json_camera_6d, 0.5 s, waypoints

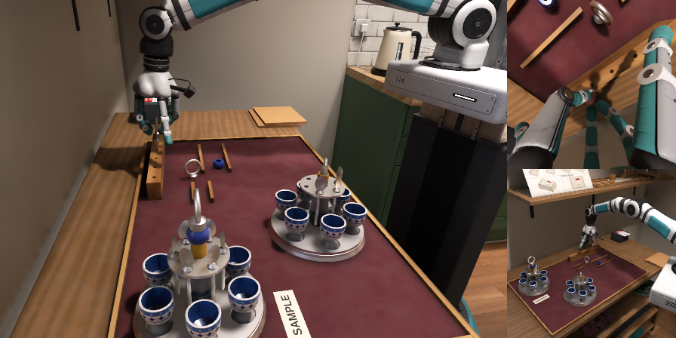R -252 -103 893, -14 89 43, -97 -4 -24, 15, tips 0 -16 147, 109 -35 132, 9 13 146, -9 13 147, -112 -36 130. Base. Camera 431, 4 -89 -45
{"arm": {"position": [-0.252, -0.103, 0.893], "rotation": [0.196, 0.447, -0.873, -0.970, -0.040, -0.239], "gripper": 0.015, "thumb": [0.000, -0.016, 0.147], "index": [0.109, -0.035, 0.132], "middle": [0.009, 0.013, 0.146], "ring": [-0.009, 0.013, 0.147], "little": [-0.112, -0.036, 0.130]}, "base": [0.000, 0.000, 0.000]}

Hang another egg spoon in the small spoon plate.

{"arm": {"position": [-0.250, -0.100, 0.893], "rotation": [0.196, 0.447, -0.873, -0.970, -0.040, -0.239], "gripper": 0.016, "thumb": [0.000, -0.016, 0.147], "index": [0.113, -0.036, 0.129], "middle": [0.009, 0.013, 0.146], "ring": [-0.010, 0.013, 0.147], "little": [-0.114, -0.037, 0.128]}, "base": [0.000, 0.000, 0.000]}
